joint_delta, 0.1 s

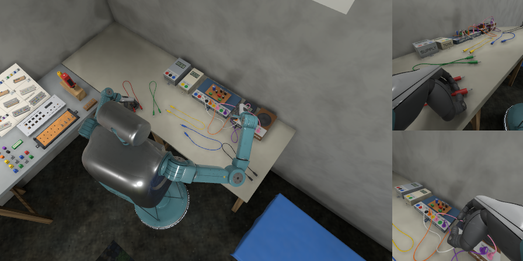R joints 39 57 -11 97 79 -75 25, 521 -347 264, -1 50 -87, 100 1 0, 10, tips 18 29 107, 18 65 108, 7 44 74. L joints 12 27 15 80 70 -89 -37, 401 331 2, -27 -43 -86, -85 52 0, 1, tips 18 -34 106, 19 -57 108, 6 -43 68. Torso joints 375. Base. Camera -206 -509 1527, 38 22 -90, 44 -90 -3

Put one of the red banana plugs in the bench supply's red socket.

R500500500500500500500501t500500500i500500500m500500500 L497505505523505488520499t500498499i500502499m500499499 B500500500
